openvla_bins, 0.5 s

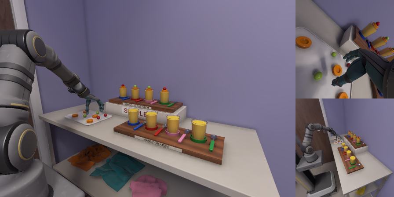R -313 75 804, 0 98 21, 73 -14 67, 68, tips 13 -1 105, 20 80 105, 6 79 105. Base. Camera 283, 0 -98 -21

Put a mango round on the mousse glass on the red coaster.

129 139 130 130 126 128 148 128 137 128 128 120 128 128 120 128 128 128 128
